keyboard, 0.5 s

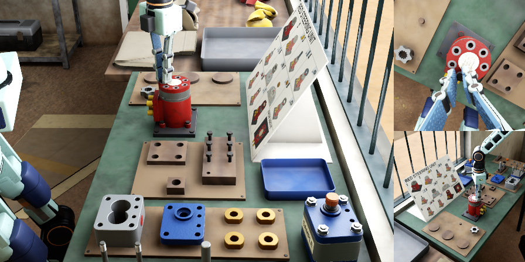R -98 558 1162, -1 100 0, 68 0 -73, 12. Base. Camera 1527, -1 53 85, 100 2 0

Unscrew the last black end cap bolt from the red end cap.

> a3 w1 q25 z15
